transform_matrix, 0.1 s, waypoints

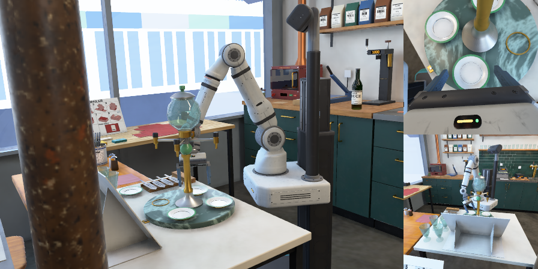R 418 131 66, 0 50 -87, 100 1 0, 110. Base. Camera 496 1560 557, -8 -98 -20, -99 9 -5
matrix: -0.012 1.000 -0.003 0.418 0.866 0.012 0.501 0.131 0.501 0.003 -0.866 0.066; gripper: 0.110
base: 0.000 0.000 0.000

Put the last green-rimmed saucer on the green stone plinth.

matrix: 0.068 0.997 0.043 0.469 0.863 -0.080 0.499 0.110 0.501 0.003 -0.866 0.101
base: 0.000 0.000 0.001
